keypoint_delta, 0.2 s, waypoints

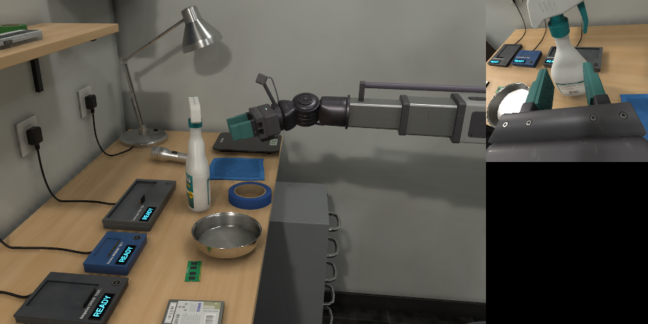R -23 359 1087, -96 21 -16, -17 0 99, 44. Base. Camera 553, 0 38 92, 100 0 0

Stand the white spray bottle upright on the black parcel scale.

R494499499501500495499500504 B500499500
